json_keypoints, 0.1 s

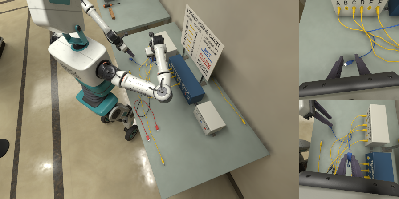R 383 -290 181, 26 29 -92, 74 -67 0, 16. L 420 -23 67, 39 -17 -90, -41 -91 0, 45. Base. Camera -229 -737 973, 35 32 -88, 57 -82 -7
{"right": {"points": [351.4, -325.5, 291.4, 369.8, -278.5, 181.1, 396.3, -302.4, 181.1]}, "left": {"points": [372.7, -2.4, 175.1, 406.9, -52.6, 66.6, 433.3, 6.7, 66.9]}, "base": [0.0, 0.0, 0.000]}

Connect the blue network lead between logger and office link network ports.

{"right": {"points": [351.3, -325.4, 291.0, 375.5, -283.6, 180.7, 390.4, -297.0, 180.7]}, "left": {"points": [361.8, -26.2, 175.8, 410.6, -61.3, 67.0, 414.4, 3.5, 67.1]}, "base": [0.0, -0.1, 0.000]}
